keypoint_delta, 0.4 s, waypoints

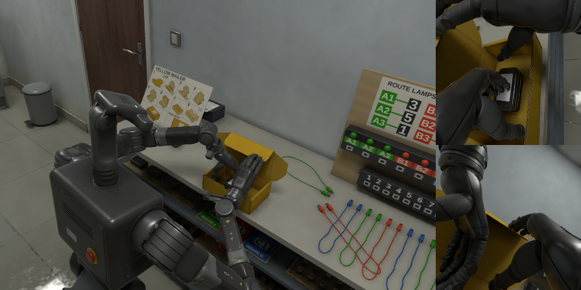R 181 808 1083, 49 28 83, 14 -96 24, 96, tips 15 -12 123, 21 104 124, 5 107 125, -12 106 122, -28 104 102. L 87 887 1108, -12 99 1, -99 -12 6, 71, tips 15 -4 124, 21 -90 125, 4 -91 125, -13 -90 122, -28 -92 108. Base. Camera 1805, 4 54 84, 100 -7 0

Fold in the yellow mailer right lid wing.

R519488523470548450501575501t500500500i500498500m500498501r500501499l500500500 L501507501491496499499502499t500500500i500500500m500500502r500501500 B500500500
